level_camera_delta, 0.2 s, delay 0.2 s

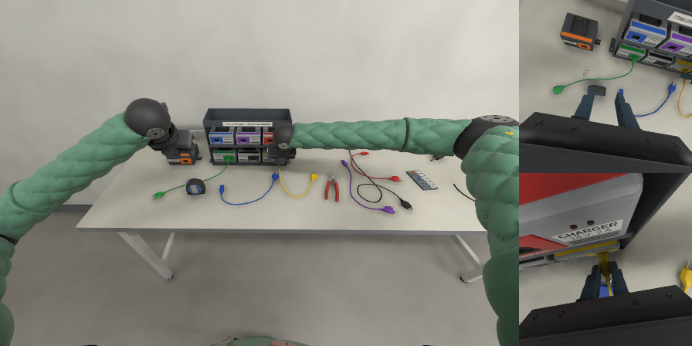R 89 546 651, -1 91 42, 100 0 0, 19. L -247 379 495, 0 85 52, 100 0 0, 36. Base. Head 0 43. Camera 604, 0 69 72, 100 0 0

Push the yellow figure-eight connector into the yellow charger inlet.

R499499504500500500481 L500500500 E501500
